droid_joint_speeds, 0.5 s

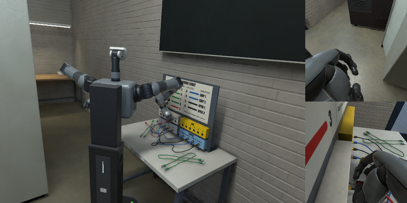R joints 87 64 -114 85 -93 87 18, 503 -373 152, 32 -32 -89, -86 -49 -13, 0, tips 12 35 108, 25 57 110, 6 46 63, -14 43 56. L joints 101 92 -124 110 -88 90 40, 370 418 224, 23 44 -87, 97 -4 24, 8, tips 17 -29 107, 25 -64 108, 6 -43 74, -13 -40 67. Torso joints 744. Base. Camera -1197 -507 807, 94 18 -27, 20 -98 6

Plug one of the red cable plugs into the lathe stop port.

[0.01, 0.01, 0.00, 0.02, 0.00, 0.00, 0.01, 0.90, 0.004, -0.012, 0.000, 0.003, 0.019, -0.001, 0.000, -0.003, 0.011, 0.000, -0.003, 0.010, 0.00, 0.02, 0.00, 0.02, -0.01, 0.00, 0.00, 0.92, 0.000, 0.000, 0.000, 0.000, 0.000, 0.000, 0.000, 0.000, 0.000, 0.000, 0.000, 0.000, 0.000, 0.001, 0.000, 0.001]
